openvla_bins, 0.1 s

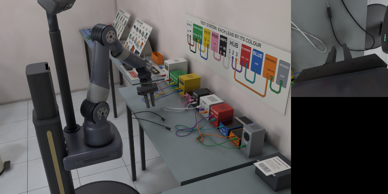R 29 46 1687, 19 96 22, -85 28 -46, 24. Base. Camera 1638, -4 -89 -45

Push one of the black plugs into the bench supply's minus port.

137 132 115 123 124 121 55 128 128 128
